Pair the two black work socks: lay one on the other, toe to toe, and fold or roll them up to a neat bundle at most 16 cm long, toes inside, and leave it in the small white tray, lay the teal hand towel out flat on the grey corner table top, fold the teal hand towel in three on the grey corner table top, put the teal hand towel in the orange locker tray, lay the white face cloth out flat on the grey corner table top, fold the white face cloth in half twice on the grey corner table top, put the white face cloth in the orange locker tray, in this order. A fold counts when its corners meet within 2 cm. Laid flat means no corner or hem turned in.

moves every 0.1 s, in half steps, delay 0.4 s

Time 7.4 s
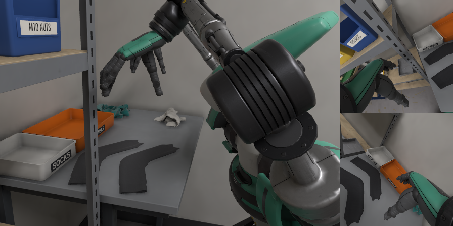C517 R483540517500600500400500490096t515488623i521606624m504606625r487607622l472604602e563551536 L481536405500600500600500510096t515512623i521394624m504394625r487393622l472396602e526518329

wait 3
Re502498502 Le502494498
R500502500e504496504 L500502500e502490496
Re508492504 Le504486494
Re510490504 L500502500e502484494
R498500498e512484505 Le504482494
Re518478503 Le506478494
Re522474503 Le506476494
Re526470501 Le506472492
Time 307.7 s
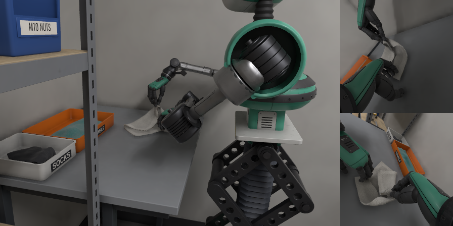C517 R489591585496600497420495440000t521542625i522555627m506548625r488547622l472549610e590553592 L509614555490599512564516425048t514485624i521422625m504422625r487422622l472419609e512568445

L494508504504498506500i500504500m500505500r500505500l500505500
L494508504504498506500t501496500i500504500m500505500r500505500l500505500
L492508504506500506500i500504500m500505500r500505500l500505500
L494508504508500506500t501496500i500504500m500505500r500505500l500505500
L494508504508500506500t501496500i500504500m500505500r500505500l500505500
L494508504508500508500i500504500m500505500r500505500l500505500
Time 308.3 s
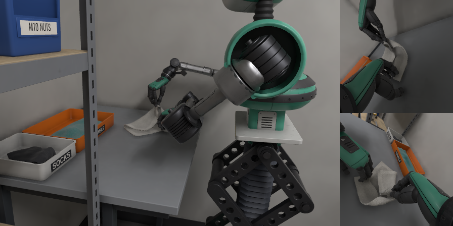C517 R489591585496600497420495440000t521542625i522555627m506548625r488547622l472549610e590553592 L509614555488598514564519426039t514482624i521427625m504428625r487428622l472426609e512568445

L494510504510500510500t500497500i500504500m500505500r500505500l500505500
L494510502512498511500t500497501i500504500m500505500r500505500l500505500
L494510502513498513500i500504500m500505500r500505500l500505500
L494510502515500515500t500498501i500504500m500505500r500506500l501505500
L494512502519500519500t500498501i500504500m500505500r500506500l501505500
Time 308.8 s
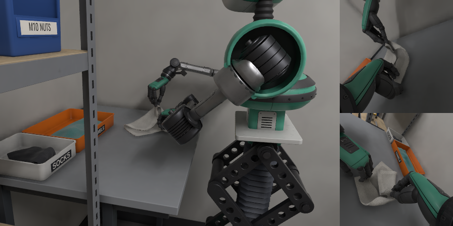C517 R489591585496600497420495440000t521542625i522555627m506548625r488547622l472549610e590553592 L507614557483596520562527427026t515476623i521434625m504436625r487436622l472434609e513569445

L494512502521500519500t500497501i500504500m500505500r500506500l500505500
L496512500515498515500t500498501i500504500m500505500r500506500l500505500
Lt499498501i500504500m500505500r500506500l500505500
Lt499499501i500504500m500505500r500505500l500505500
Lt499499501i500504500m500506500l500505500
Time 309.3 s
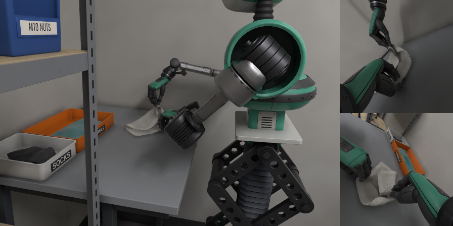C517 R489591585496600497420495440000t521542625i522555627m506548625r488547622l472549610e590553592 L506614558470589535558546433008t516466623i521441625m504445625r487446622l473443609e515573441

Lt500498501i500505500
Lt500497501i500505500
R500500500 Lt500496500i500506499
Lt500495500i500506499
Lt499495500
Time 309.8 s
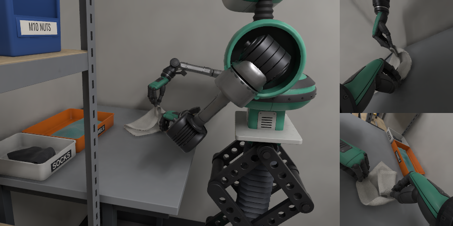C517 R489591585496600497420495440000t521542625i522555627m506548625r488547622l472549610e590553592 L506614558467587538557550435000t515461624i521446626m504450627r487453622l472450609e516573440

L498504500i500503499m500502499
Lt501484493i499511496m500505497
L496502498498500498500t504469485i497520491m501509495
L496486496494500496500t506461478i496525487m501511493e486490499
L496468494490500492500i496524488e478482501
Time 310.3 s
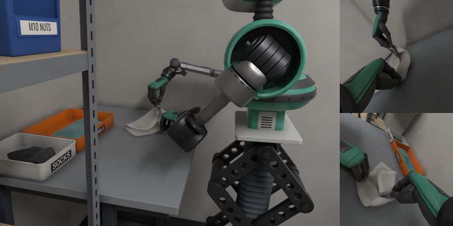C517 R489591585496600497420495440000t521542625i522555627m506548625r488547622l472549610e590553592 L506614558467587538557550435000t515457626i522448626m504452626r487453622l472451609e516573440

L496456490486500489500t505465480
L497452486485500487500m500510494
L493446478483500485500t505465480
L487442471483500483500
L485440467481500481500i496524488e466468492
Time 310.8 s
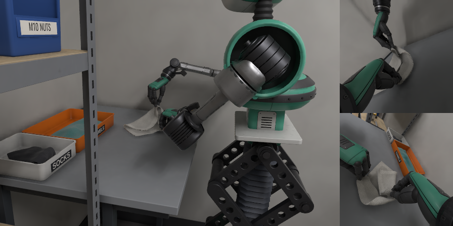C517 R489591585496600497420495440000t521542625i522555627m506548625r488547622l472549610e590553592 L506611557471589534559545432000t515452624i522449626m506454625r487453622l472451609e514572441

L485444467481500483500t502506501i499501499m501495500r500496500l500496500
L491462480486500489500
L498484492t501505501
Lt502487494i499512496m500501500
L502500500t501487494
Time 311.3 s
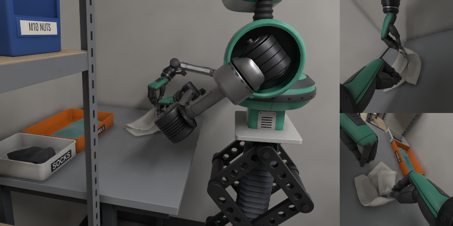C517 R489591585496600497420495440000t521542625i522555627m506548625r488547622l472549610e590553592 L503597550483597519563526427000t514451623i522449626m503454625r487453622l472451609e507566439

Lt500498498i499506498m499499501
Lt499504500i498502499m499497501
Li499502499
Lt500501500m499498501
R500502502 L496500498500504500500m499497501l500499500
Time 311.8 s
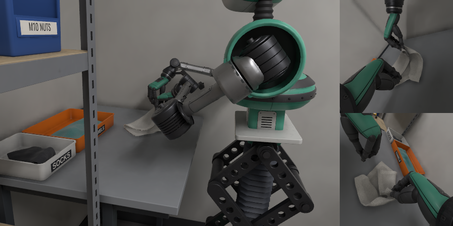C517 R489591585496600497420495440000t521542625i522555627m506548625r488547622l472549610e590553592 L503594548486598515564520426000t515452623i523448626m504452624r487449622l472448609e505563439

R501512512 L480500493496516498500t500506501i500498501m499493502r500495500l499495500
R505524522500498500500 L461500488494528496500t499517502i501489501m499487502r500486501l500490500
R505530528 L449500484492536494500t500523501i500486500m499481502r500482501l500482500
R505532530500496500500 L449502484492538494500i500484500m500484500r501489499
R505532530 L451502484492538496500i499490499m501490499r500492499l501491500
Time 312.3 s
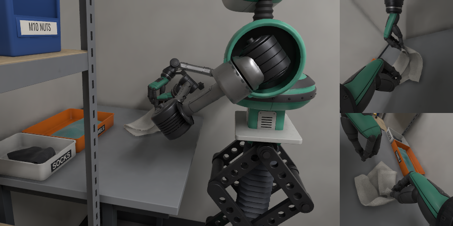C517 R489592586496600497420495440000t521542625i522555627m506548625r488547622l472549610e590553592 L502594548488598515561519423000t514456623i523447626m502449625r487448622l472446609e504563438

R507532528500496500500 L453504486492538496500i499495499m502497499r500496499
R505528524 L454506490492538496500l500498500
R503522520500496500500 L460508492492538496500t501500501e478464501
R503520518 L464510494492538498500i499500500
R503520518500496500500 L464512496494540500500t501499501i499501500
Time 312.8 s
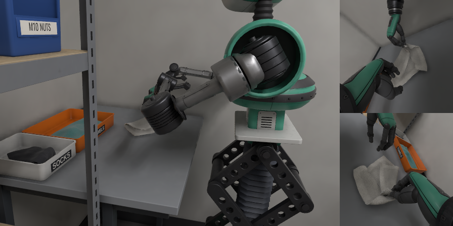C517 R490600594496600497422495438000t521542625i522555627m506548625r488547622l472549610e589555591 L489595544496599510534511407034t514478624i522429626m503429626r487429622l473428610e497555430

R503520518 L466514498494540500500t500499500
R503518516502496500500 L466514498494538500500
R503520516502496500500 L468516499492538498500
R501518516500496500500 L470514499492536498500
R502512510 L482508501496524500500
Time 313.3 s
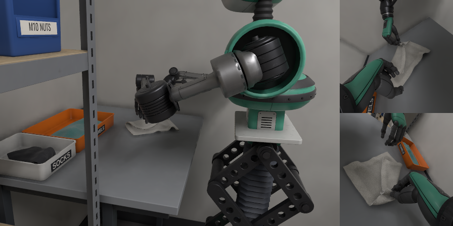C517 R491605599496600496424494435000t521542625i522555627m506548625r488547622l472549610e587557590 L479598542499600504501504400034t515478625i521429626m504429626r487429621l472426609e493548433

hold
hold
hold
R500500500 L500500498
hold
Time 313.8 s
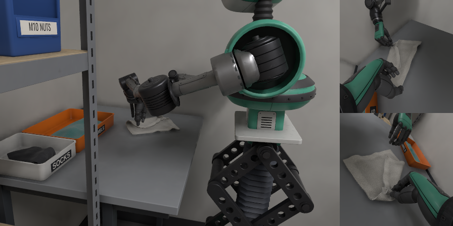C517 R491609602496600496426494433000t521542625i522555627m506548625r488547622l472549610e585558590 L474601542501600500477500403033t515477624i521429626m504429626r487429621l472426609e495547441

Rt500537479l500501500
Rt498525487i498485494m498498497r499507501l499505500
R500500502t495498498i499504499m499515501r499519501l498517501
Rt494478500i499518499m498526502r499528501l499524501
R502500502t494475500i498519499m500522501r501519499l502522499
R502498502t497479500i499516498m499515499r501510498
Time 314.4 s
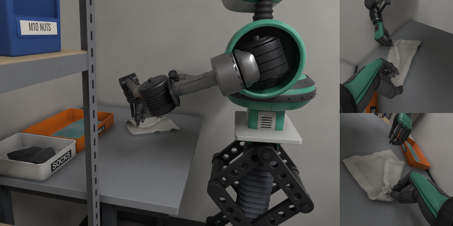C517 R491609602496600497425494434000t521542625i522555627m506548625r488547622l472549610e585558590 L474601542500600500477500403033t515477624i521429626m504429626r487429621l472426609e494547441

Rt499492500i500506499m500506499
R500498502t500499500i500501500m500502500
R500500502r500501500l500501500
R500500502i500499500
R502500502
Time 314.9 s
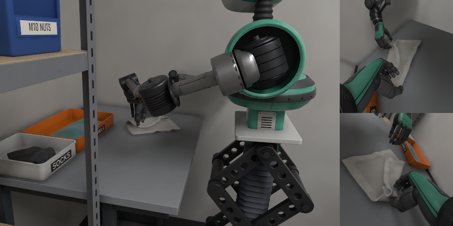C517 R491609603496600497425495434040t515519624i521575626m504573625r487574622l472576609e585558590 L474601542500600500477500403033t515477624i521429626m504429626r487429621l472426609e494547441

R502498502
R502494502
R500472502
R502446496500498500500
R513438471498494502500
